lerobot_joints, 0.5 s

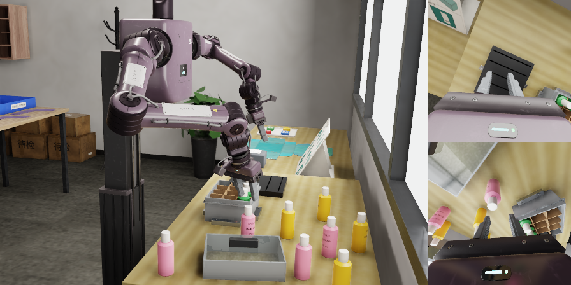R joints 16 60 -35 113 -66 -21 52, 401 -204 149, 16 33 -93, -90 44 0, 42. L joints 96 93 -121 130 -57 -31 -42, 368 363 208, 32 10 -94, 33 -95 1, 35. Torso joints 930. Base. Camera 621 -1544 624, -23 95 -23, 97 24 2
{"right_j1.pos": 15.6, "right_j2.pos": 59.7, "right_j3.pos": -35.4, "right_j4.pos": 112.8, "right_j5.pos": -66.0, "right_j6.pos": -21.3, "right_j7.pos": 51.8, "right_grip.pos": 38, "left_j1.pos": 96.3, "left_j2.pos": 92.6, "left_j3.pos": -120.8, "left_j4.pos": 129.7, "left_j5.pos": -56.6, "left_j6.pos": -30.9, "left_j7.pos": -42.0, "left_grip.pos": 32, "t1.pos": 930.0, "forward.pos": 0.0, "left.pos": 0.0, "turn_left.pos": 0.0}

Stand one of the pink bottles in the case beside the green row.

{"right_j1.pos": 16.2, "right_j2.pos": 61.0, "right_j3.pos": -34.7, "right_j4.pos": 110.8, "right_j5.pos": -66.9, "right_j6.pos": -20.1, "right_j7.pos": 51.2, "right_grip.pos": 38, "left_j1.pos": 96.3, "left_j2.pos": 92.6, "left_j3.pos": -120.8, "left_j4.pos": 129.7, "left_j5.pos": -56.7, "left_j6.pos": -30.9, "left_j7.pos": -42.0, "left_grip.pos": 32, "t1.pos": 930.0, "forward.pos": -0.1, "left.pos": -0.1, "turn_left.pos": 0.0}
